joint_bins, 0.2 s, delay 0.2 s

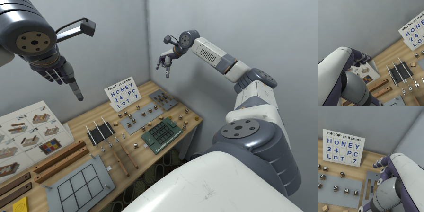R joints 43 73 -28 88 84 -68 25, 571 -471 1211, -1 37 -93, 98 -20 -9, 72, tips 15 -12 123, 15 105 124, 6 44 74, -10 40 66, -21 39 60. L joints 103 12 -77 99 68 -101 82, 519 -47 1349, 0 0 -100, -100 0 0, 96, tips 15 12 123, 21 -106 124, 4 -106 125, -13 -107 122, -28 -104 102. Torso joints 884. Camera 110 -52 1595, 51 -44 -74, -65 -76 0

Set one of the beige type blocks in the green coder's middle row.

145 100 90 109 111 145 135 191 128 128 128 128 128 128 128 128 128 128 128 128 128 128 128 128 128 128 128 128 128 128 255 128 128 128 128 128 128 128 128 128 128 128 128 128 128 128 128
